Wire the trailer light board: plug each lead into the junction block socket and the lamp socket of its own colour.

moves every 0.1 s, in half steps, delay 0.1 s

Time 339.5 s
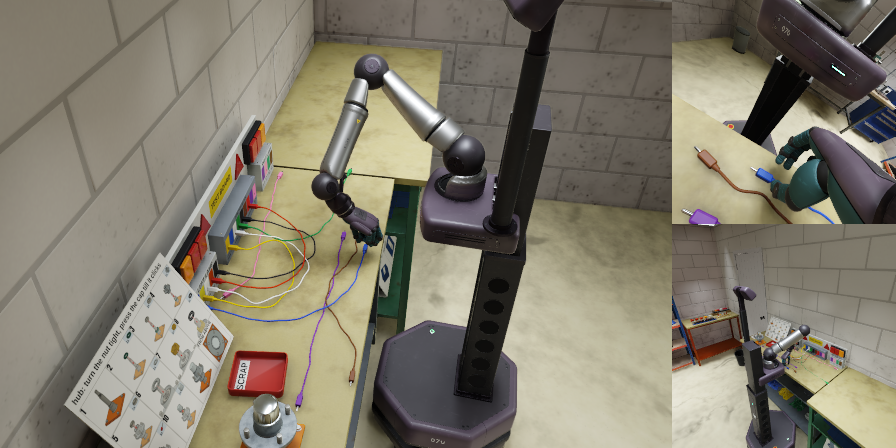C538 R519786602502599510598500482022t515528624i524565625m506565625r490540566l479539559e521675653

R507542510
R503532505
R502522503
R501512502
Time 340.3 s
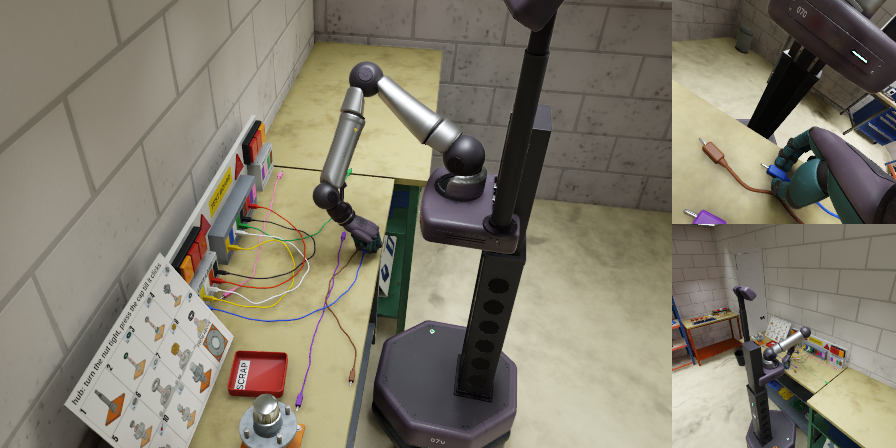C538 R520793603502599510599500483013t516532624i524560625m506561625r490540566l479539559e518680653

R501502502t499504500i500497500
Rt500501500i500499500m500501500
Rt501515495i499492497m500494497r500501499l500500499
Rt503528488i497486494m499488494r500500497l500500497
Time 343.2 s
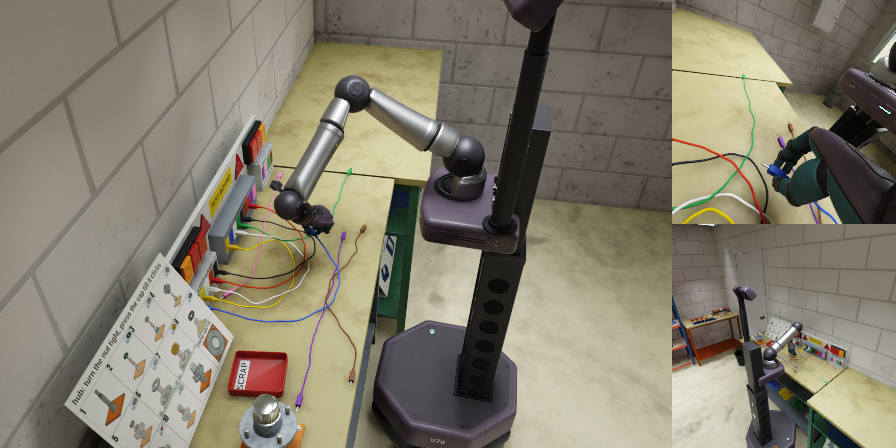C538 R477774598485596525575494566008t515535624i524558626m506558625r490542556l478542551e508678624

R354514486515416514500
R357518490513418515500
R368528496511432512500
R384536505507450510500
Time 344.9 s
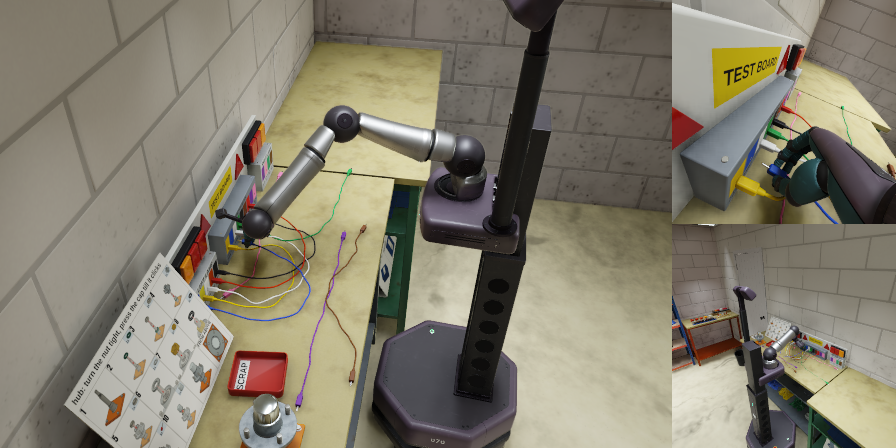C538 R432783597475596515517489598008t515535624i524558626m506558625r490542556l478542551e501692612

R479492505493504468500
R485494506i498490496r499501500
R491496504
R495498503
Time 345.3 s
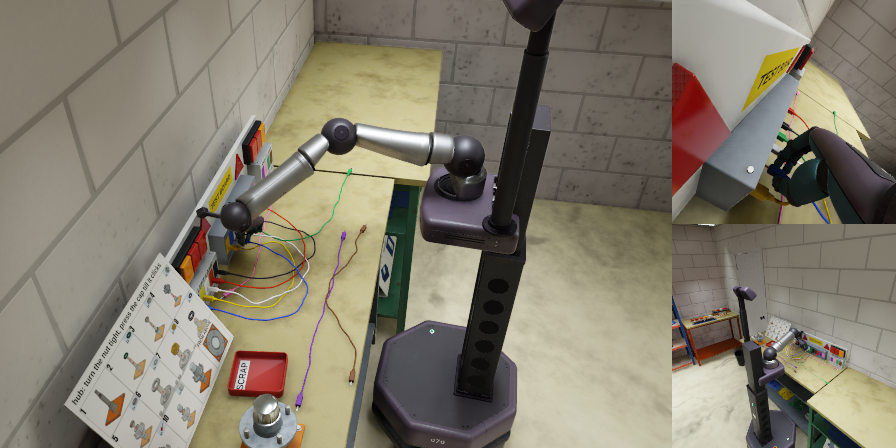C538 R428782597492599512518490598008t515535624i524557625m506558625r490543556l478542551e499700608

R497498502
hold
R498498501
R499498503
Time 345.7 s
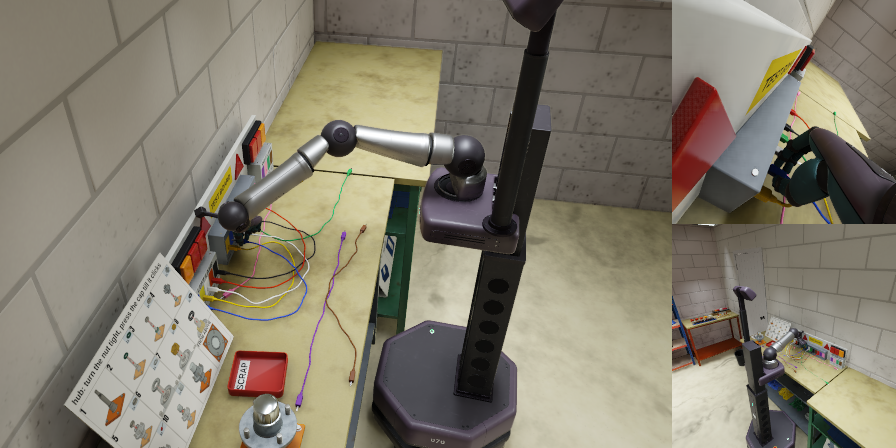C538 R428782597492599512518490598008t515535624i524557625m506558625r490543556l478542551e499701607

R498498504
R495498503
R495498503
R497498502
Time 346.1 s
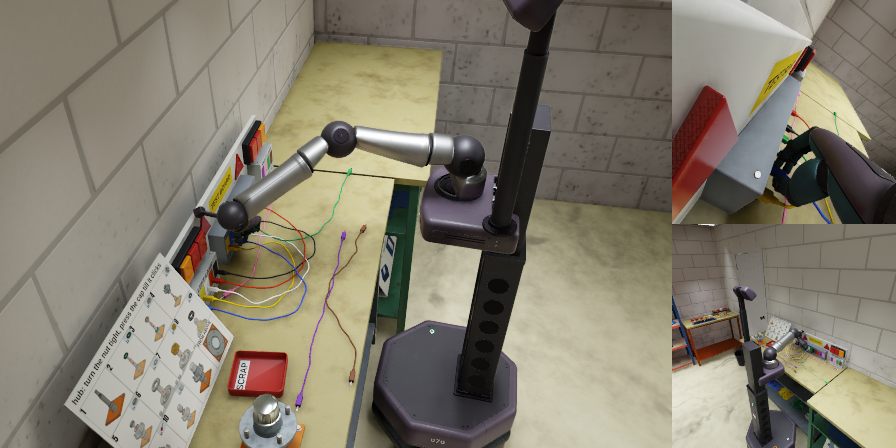C538 R427782598492599512518490598008t515535624i524557625m506558625r490543556l478542551e499701607

hold
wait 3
R497498502501498504500t504529487i497484493m500488494
R492498503502498506500t507541476i496477488m499481489
R488496504t507542475
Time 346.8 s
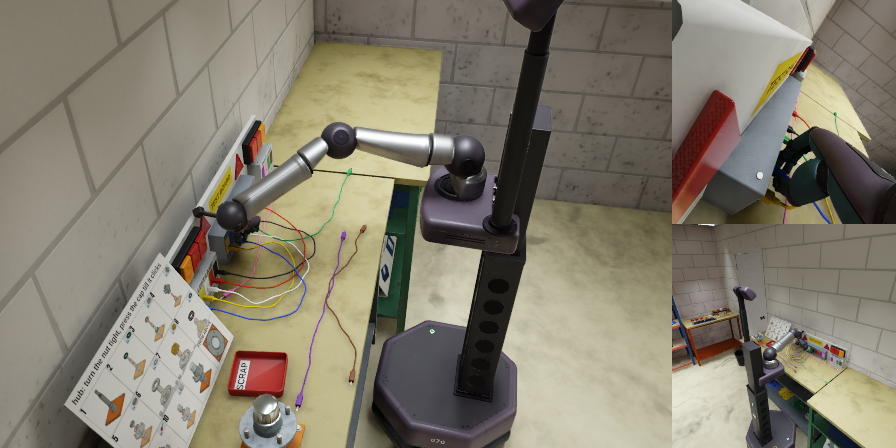C538 R426782598492599512517490598007t515535624i523557625m506558625r490543556l478542551e499702607

R483496504501500504500i496476488m498480489
R482494505
R478494508
hold
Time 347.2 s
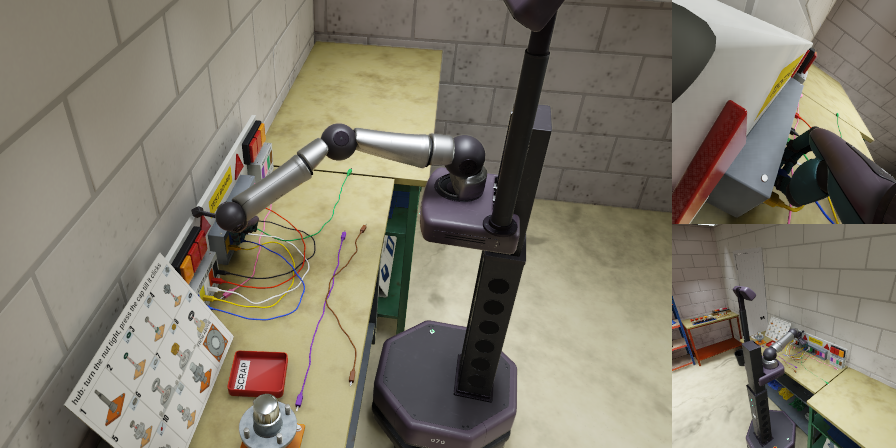C538 R424782598490599513517489598006t514536623i523557625m506558625r489543556l478542551e499703606

hold
hold
hold
R495496503
R499496503
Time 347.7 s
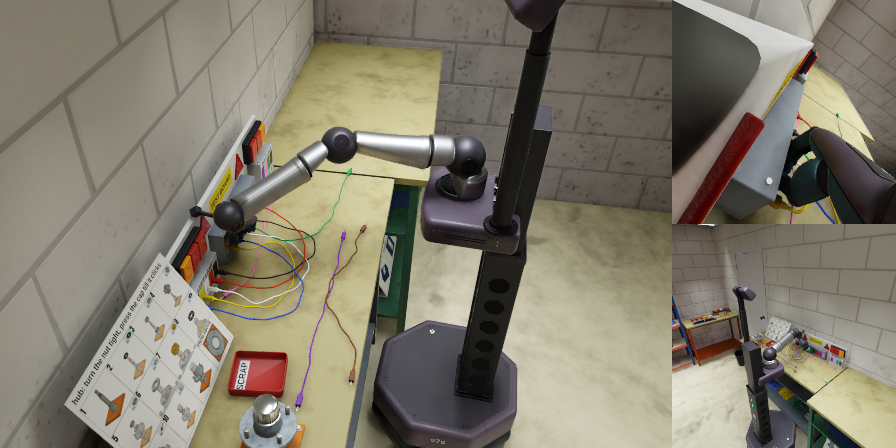C538 R424782598490599513518489598006t513536623i523557625m506558625r490543556l478542551e499704605

R504498502
R507498500t505533484i497482492m499484492
Rt501512496i499494498m500494498
Rt499499500i500501500m500501500
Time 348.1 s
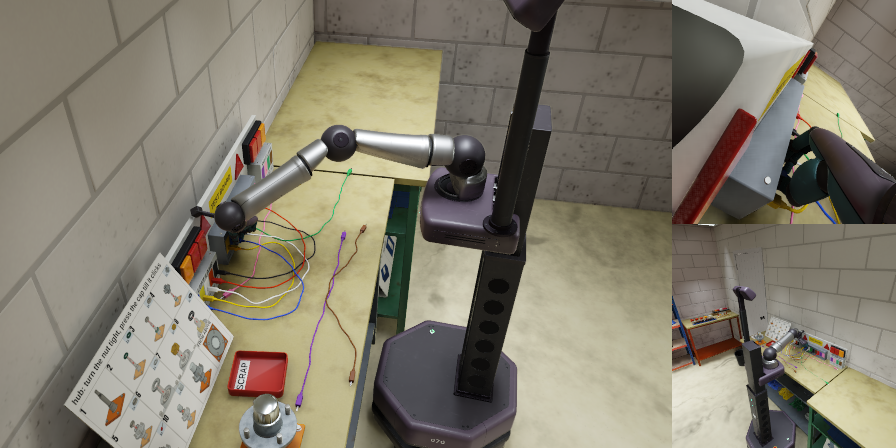C538 R424782598489599513517489598007t514536624i523557625m506558625r489543556l478542551e499703606

R503498501t499497500i500503500m500503500
Rt499496500i500505500m500505500
Rt500493500i500507500m500508500r500498503l501498502
R504496502t501493500i500506500m500509500r501497504l501497503
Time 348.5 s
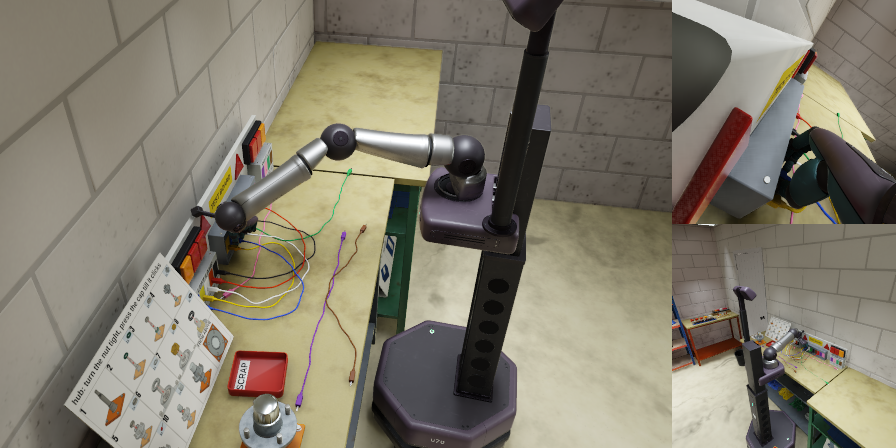C538 R424782598489599513517490598013t514533624i523561625m506561625r489543556l478542551e499703606

R511484498t501485500i500512500m500519500r500498506l500498505
R523470487t501483501m500520501
R543458456500496500500t501483501m500518501l501500503
R562454421499492498500t500484501m500508501r500500502l501500502
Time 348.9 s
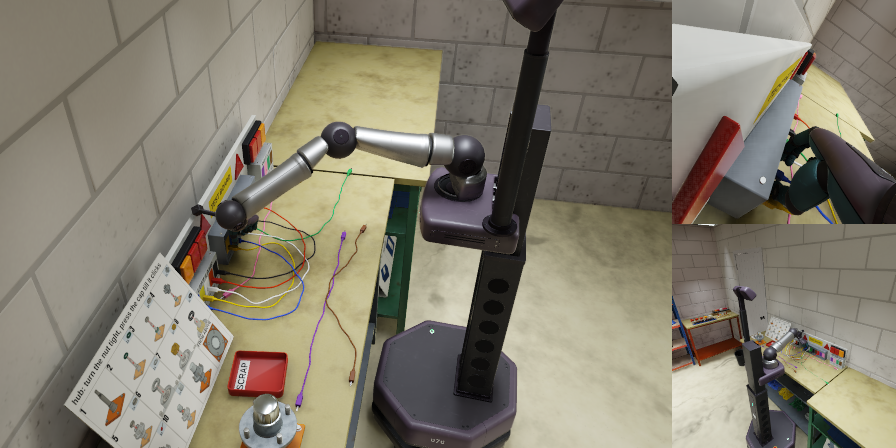C538 R425780598489599513518489598034t515525623i523573626m506576624r490540562l478539556e499701607

R573462384497482499500m500495501r500500502
R573474367497472499500t499501500m500491501r500500502l500500502
R570488359497460499500t500507500m500493500r500500502
R567494354496450498500
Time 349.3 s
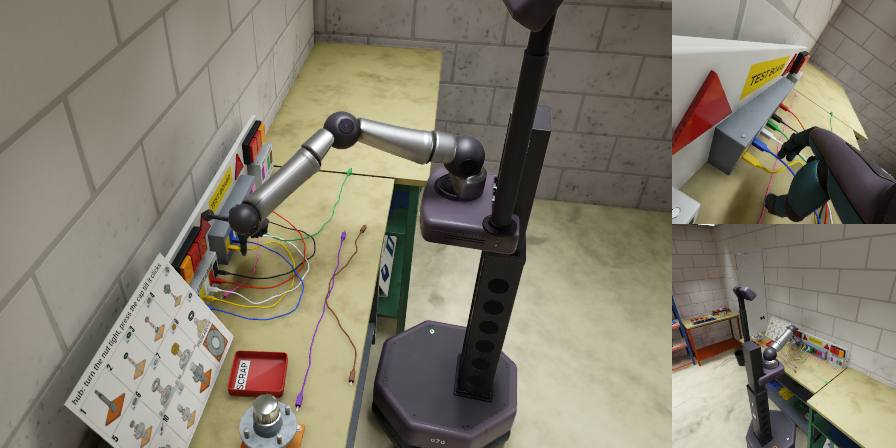C538 R435774582488599511510490599051t515511624i523575626m506578626r490540564l479539558e502692604

R566496352496446498500t500504500
R563498352494444499500
R563498352494442499500
R563498352496442498500
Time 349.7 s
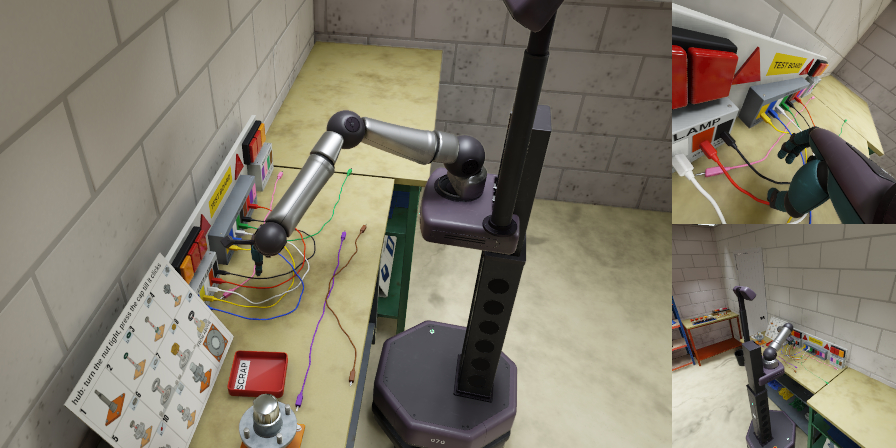C538 R446773555486599505477492597043t515518624i523575626m506576625r490540566l478539559e505687593

R563498352496442498500
R562498350496444498500
R562498350496444498500
R563498352498442497500
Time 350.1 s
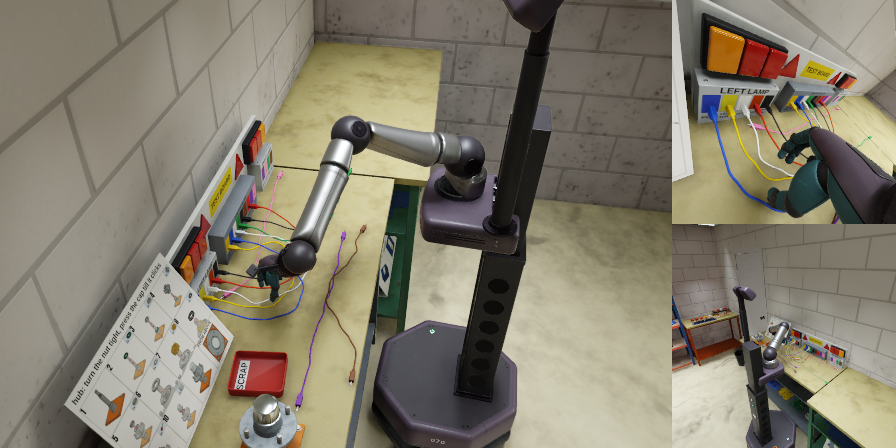C538 R455773533487599499450494587042t515518624i523575626m506576625r490540566l478539559e507686585

R563498352498442497500
R563498352498442497500
R563498352495444496500
R560498351495444496500
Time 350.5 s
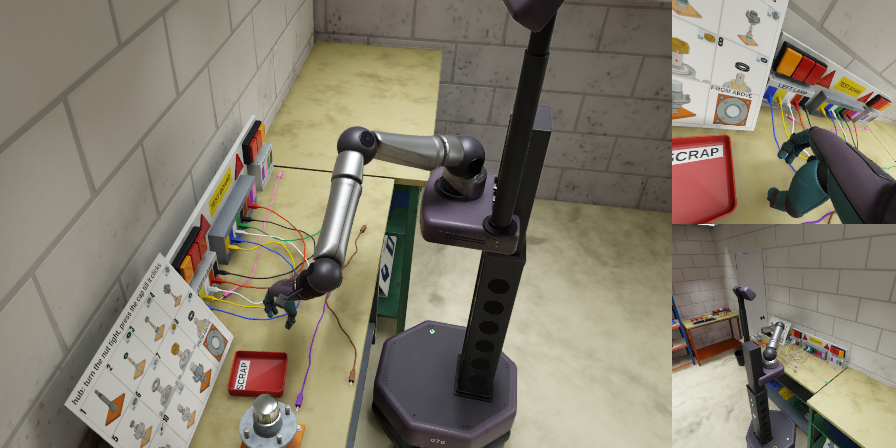C538 R465773508490599495425496566042t515518624i523575626m506576625r490540566l478539559e511688574

R561504353498446497500
R559514357498450497500
R552534379499462498500
R543548404499474498500
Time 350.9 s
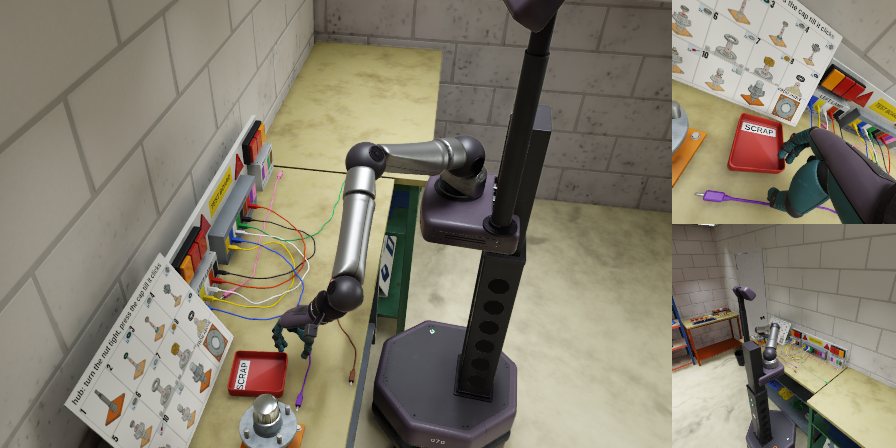C538 R474774484495599491409499540042t515518624i523575626m506576625r490540566l478539559e517693562

R530548438
R520536462498494501500
R511520480
hold
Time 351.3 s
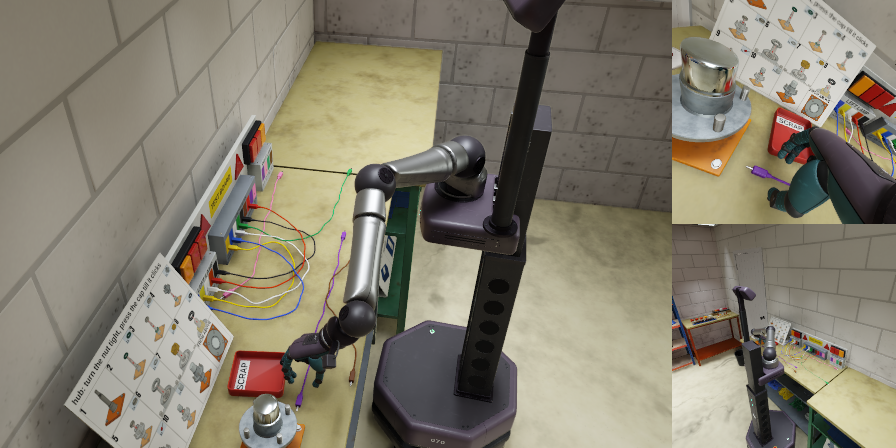C538 R480782470497599490404500530042t515518624i523575626m506576625r490540566l478539559e522701552

hold
hold
hold
R502504499500494500500
R502514496500488500500
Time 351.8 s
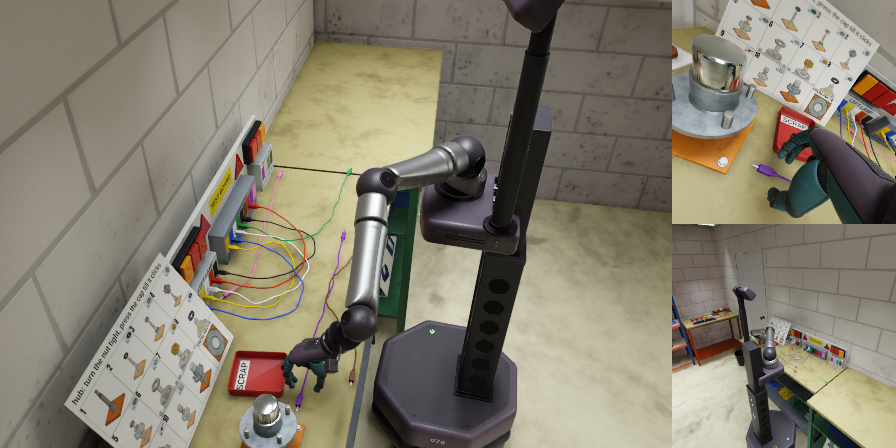C538 R481783469497599490404500529042t515518624i523575626m506576625r490540566l478539559e522702552

R502530492500480500500
R502540489500476500500
R500542490500480500500
R501538494
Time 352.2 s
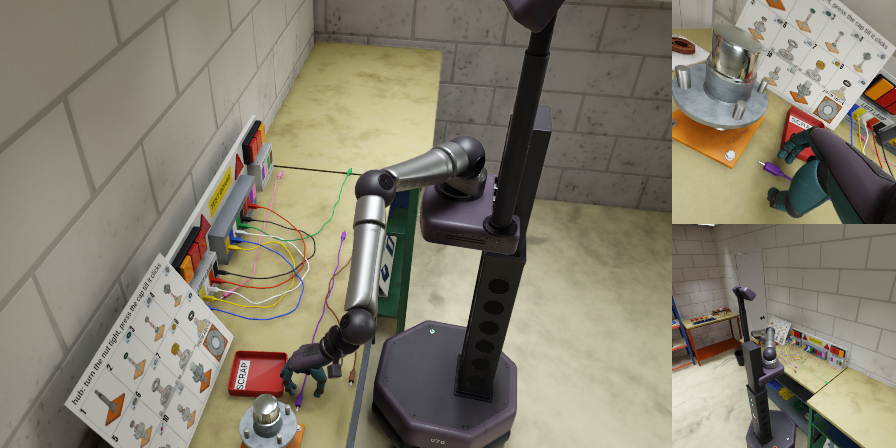C538 R480788467498599490402500519042t515518624i523575626m506576625r490540566l478539559e521704552

R501526497
R502516499t500505500i500495500m500494500
R501508502t500510500m500490500
R502506503t500506500i500494500m500495500
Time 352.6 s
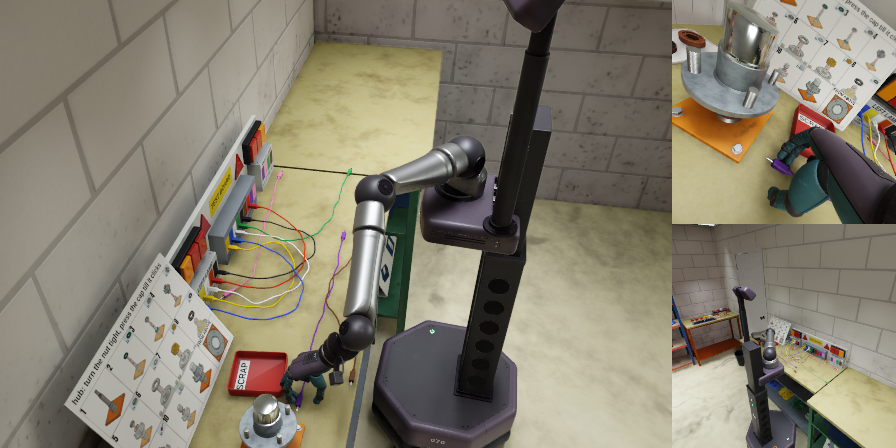C538 R480792466498599490401500516037t515521624i523573626m506572625r490540566l478539559e521707552

Rt500504500i500494500m500495500
Rt500502499i500498499m500498499
Rt501514496i499493498m500492497r500500498l501501499
Rt500504499i500497499m500498499r501500500l501500500
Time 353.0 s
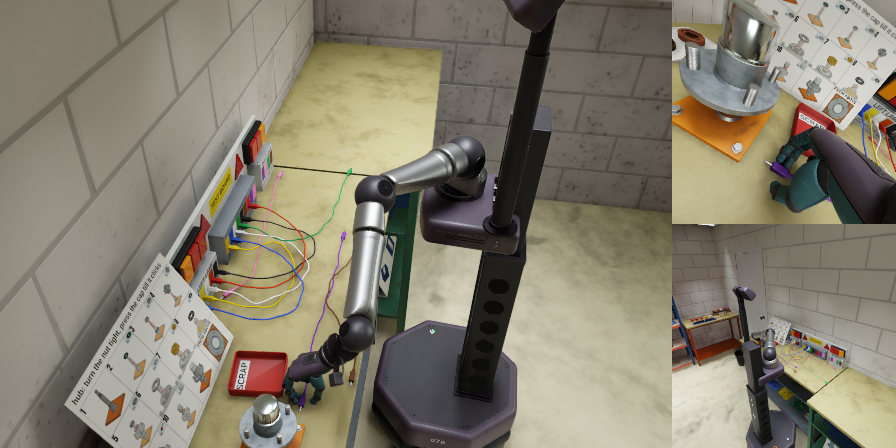C538 R480793467498599490401500516020t516530623i523566625m506565624r490540565l479539559e521707552

Rt501512497i499493499m500494499r500500498l500500498
Rt499493502i501504501m500503502r500500501l500500501
Rt500503500i500499500m500498500r499500500l500501500
Rt499492502i501503501m500504501r500500502l500500501
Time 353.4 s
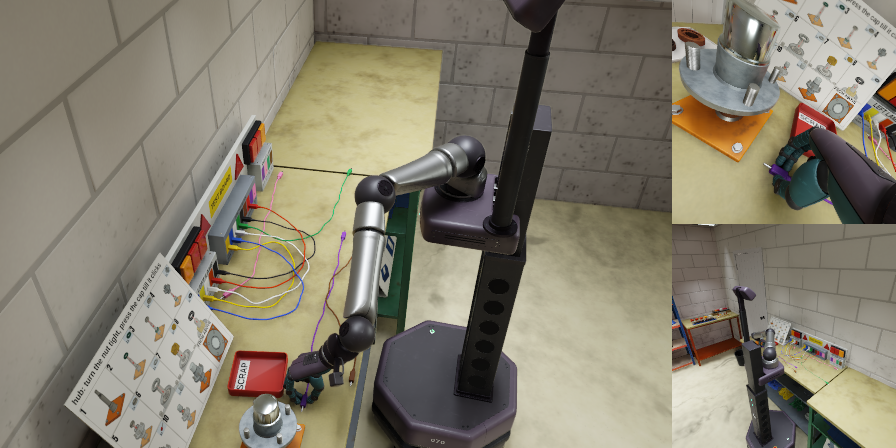C538 R480793467498599490401500516015t516533623i523564625m506563625r490540565l479539559e521707552

Rt499495502m500502501
Rt499495501
Rt500499500
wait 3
R499498503500498500500
R499498506500494500500
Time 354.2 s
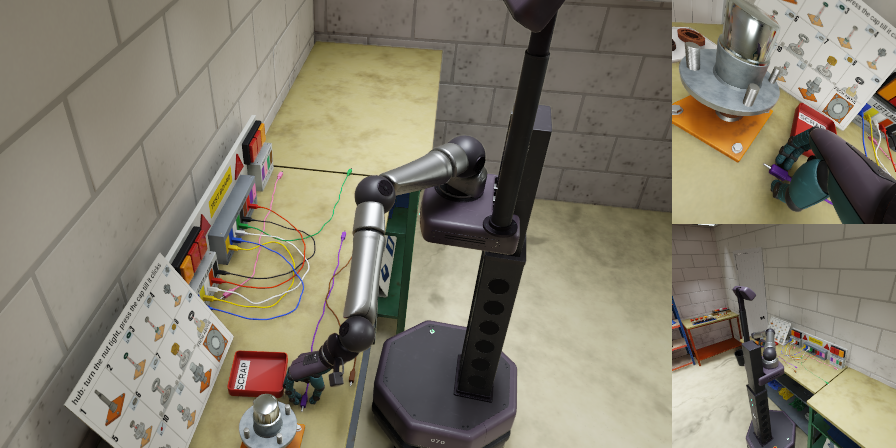C538 R480793467498599490401500516021t515529624i524565625m506565626r490540566l478539559e521707552

hold
R499498506500494500500
hold
R502500503t500504500i500496500m500494500
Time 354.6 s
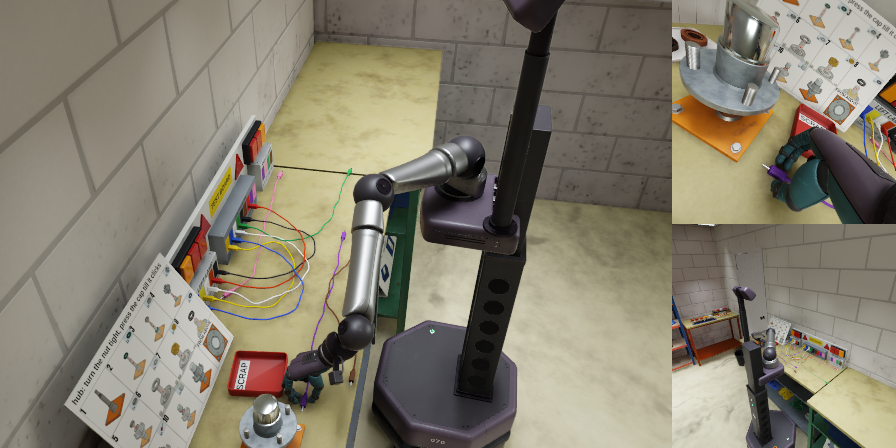C538 R480793467499599490401500513021t515529624i524565625m506565626r490540566l478539559e520707553

R502502503
Rt500504500i500495500m500494499
Rt500504500i500495500m500496500
Rt500504500
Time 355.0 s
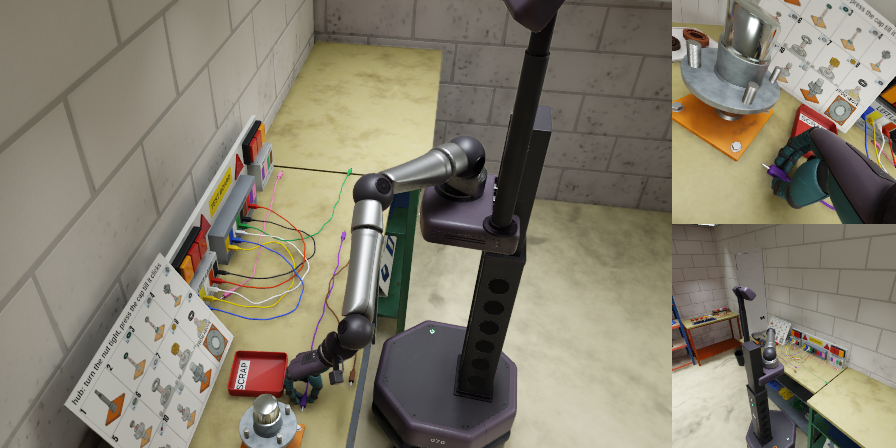C538 R480793467499599490401500512013t515532624i524561625m506559625r490540566l478539559e520707553

Rt501507498i499497499m500497499r500500499
Rt502523491i498490496m499490494r500500497l501500498
Rt504533484i497485493m499484491
Rt503528487i497487494m499486493r500500497l501501497
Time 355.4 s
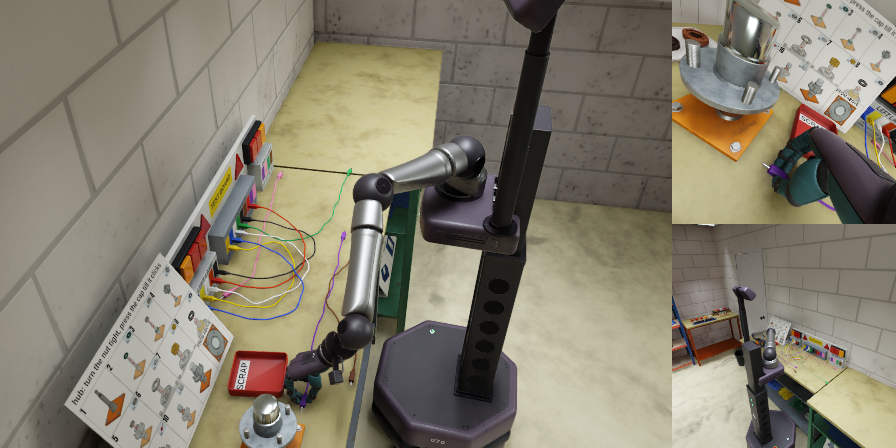C538 R479793467499599490401500512008t515535624i524558625m506558625r490540565l479539559e520707553

Rt503527488i497486494m499485493r500500497
Rt503526489i498486495m498486494r500500497l501500498
Rt502524490i499487495r500500497l500500498
R503500501t502523490m498487494r500500497l500500498
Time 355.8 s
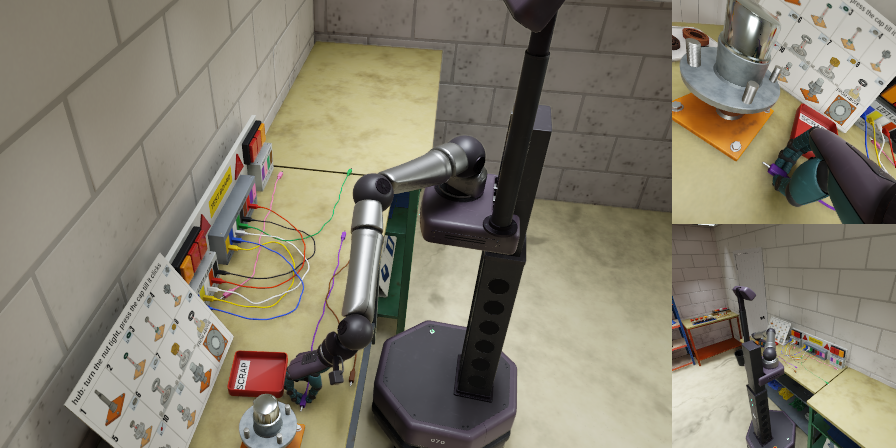C538 R480793467499599490401500512007t515536624i523558625m506557625r490540561l479540555e520707553

Rt502521492i498489496m500489495l500500498
Rt501519493i498490497m500490495r500501498l500501498
Rt501518494i498491497r500501498l500501498
Rt501517494m499491496
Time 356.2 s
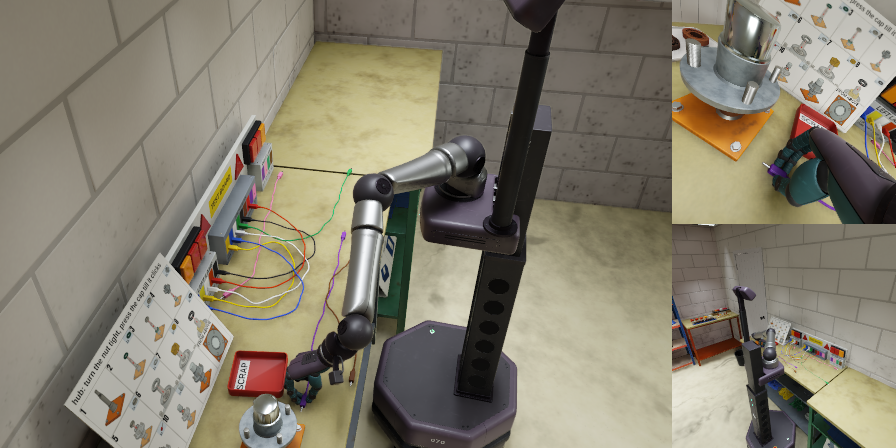C538 R480793467499599490401500512007t515535624i524558625m506557625r490541558l479540552e520707553

Rt501516494i499493497r499501499l500501499
Rm500492496
R504492502r500501499
R504476502t501519493i498492497m500491496r500502499
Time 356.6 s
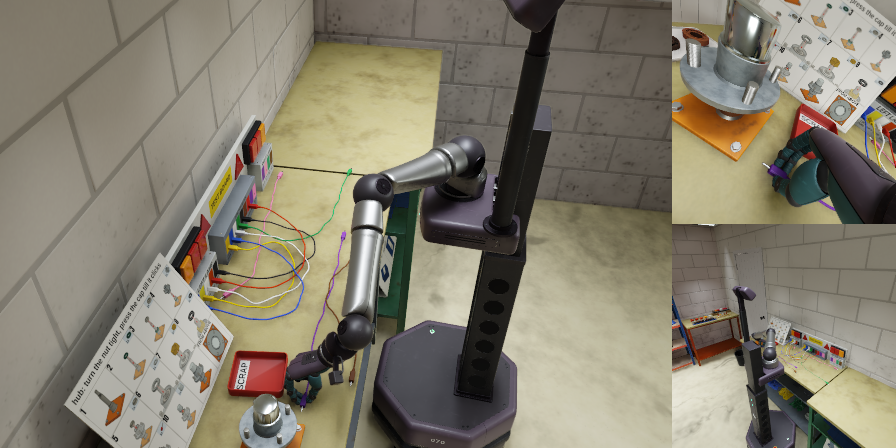C538 R479793467499599490401500512008t515535624i524558625m506557625r490542557l478542551e520707553

R501448512t502521492i498491497m499490495
R498416528498502501500t502522492i498490497m499489495
R493398556497508502500
R490398584496514501500t501521492e467414576
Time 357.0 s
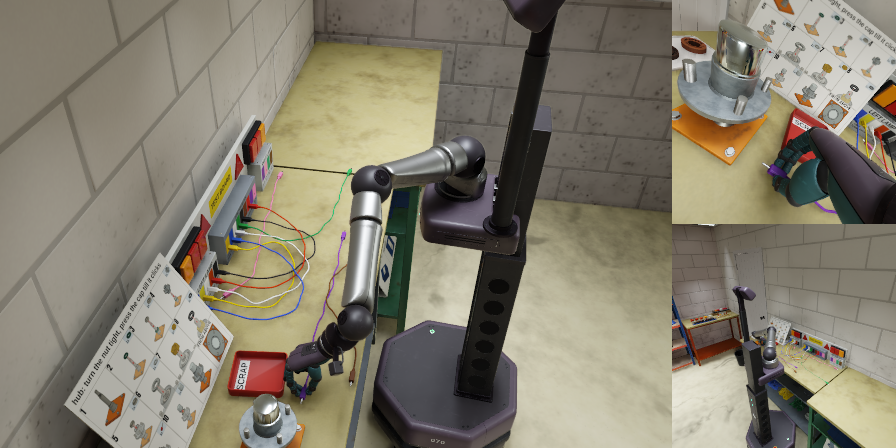C538 R479783471498599489401500513007t515535624i524558625m507557625r490543556l478542551e518699558

R487418611496522501500t501519492i498491496e465420590
R485448630496528501500t501518493m498490495
R483476641494534502500t501517494i499493497m498491496
R482494646494538502500i499492497
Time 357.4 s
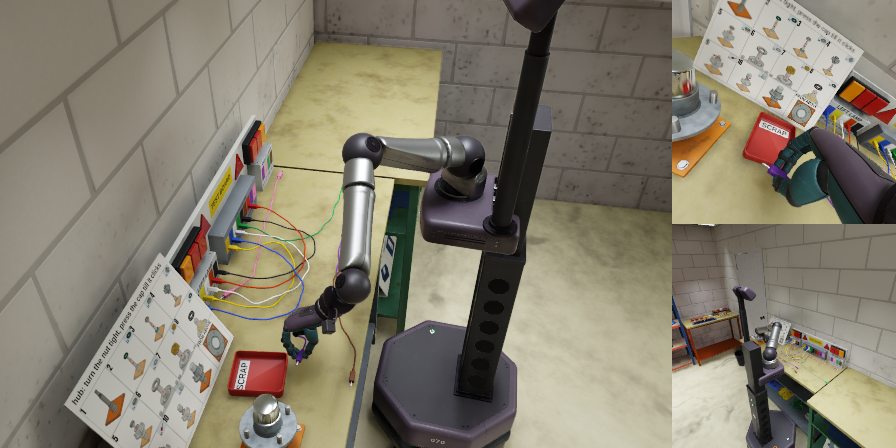C538 R477773487496599487403500525008t515535624i523558625m506557625r490543556l478542551e514688569

R480500647492540503500t502520493i499491497m500489495
R481502649492540503500t502520492m500489495
R483502648492540503500
R483502648494538502500
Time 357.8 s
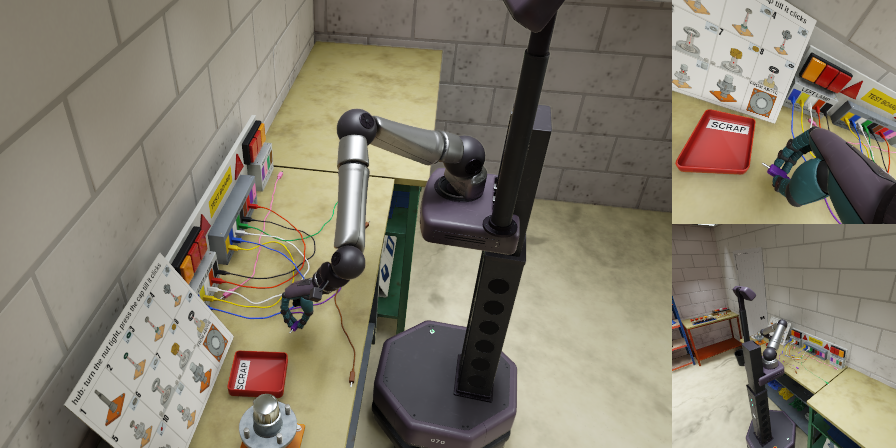C538 R473773513491598483412500548007t515535624i524558625m507557625r490543556l478542551e510678588

R482502646495538503500t501519493
R482504646495540503500e499474583
R482504646495540506500e502476581
R483502645495540506500e505478581
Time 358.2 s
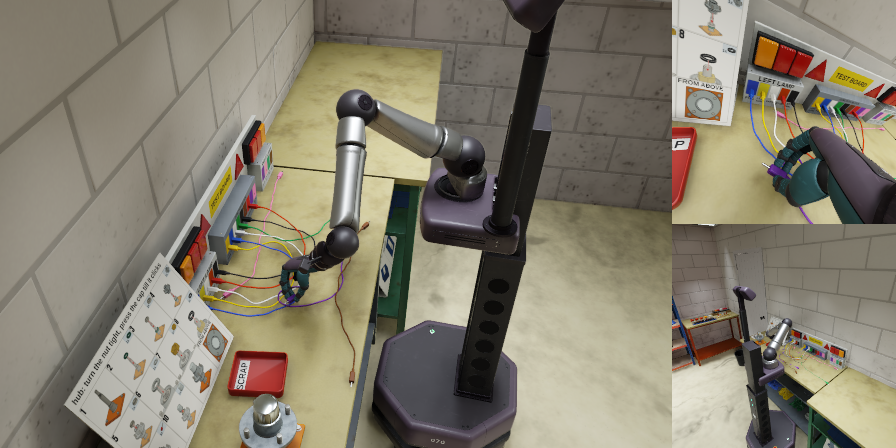C538 R470774534486597482423500564008t515535624i524558625m507557625r490543556l478542551e510674598

R483502645495540506500t501518493i498492497m499490495
R483502645495540506500
R482502646495540506500
R483502648497540507500
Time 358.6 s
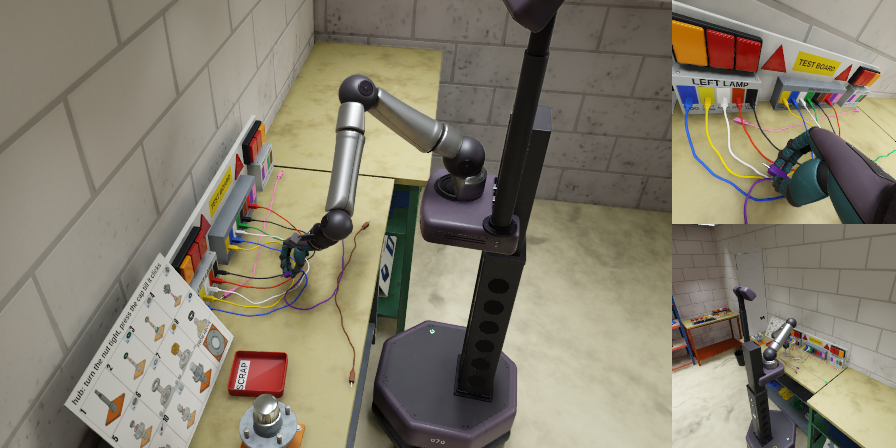C538 R466774558478596483439500580008t515535624i523558625m507557625r490543556l478542551e511670611

R482502646497540507500t502519493m499489495
R483504645497538507500i499491497
R483502645497538507500e521490568
R483502645497538507500
